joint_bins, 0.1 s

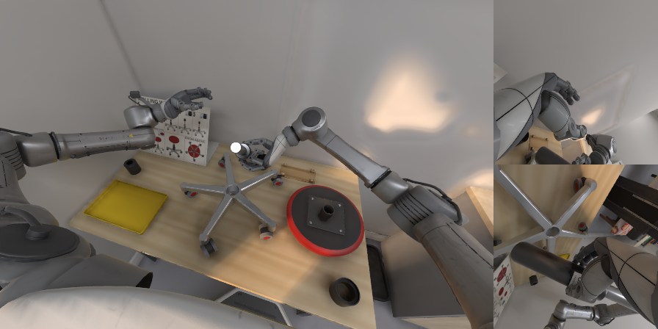R joints 56 23 -52 76 -71 71 -11, 556 153 979, 9 98 -19, -74 -6 -67, 42, tips 14 23 134, 26 81 135, 6 80 135, -11 47 60. L joints 35 79 -59 96 35 43 136, 639 327 1100, -3 -99 16, -100 3 1, 54, tips 13 -15 134, 26 -86 135, 6 -86 135, -11 -44 72. Torso joints 728. Base. Head 16 49. Camera 132 25 1423, 63 18 -75, 28 -96 0

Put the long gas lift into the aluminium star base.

126 125 128 125 133 128 135 66 128 128 128 128 128 128 128 128 128 128 128 128 128 128 128 128 128 128 128 133 128 128 128 128 128 128 128 128 128 128 128 128 128 128 128 128 128 128
